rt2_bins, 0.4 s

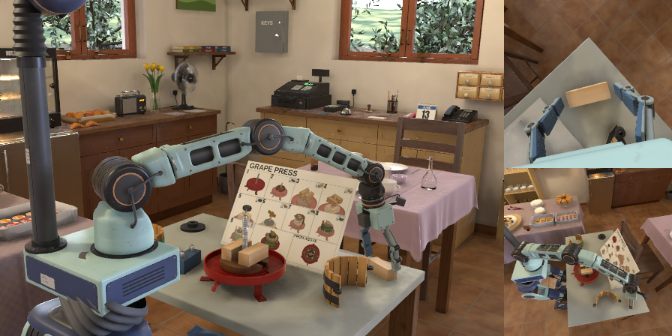R 704 -335 48, 22 -11 -97, -46 -89 0, 112. Base. Camera -727 -914 674, 78 58 -23, 60 -80 1

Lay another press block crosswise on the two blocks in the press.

0 128 128 117 128 128 128 48 128 128 128
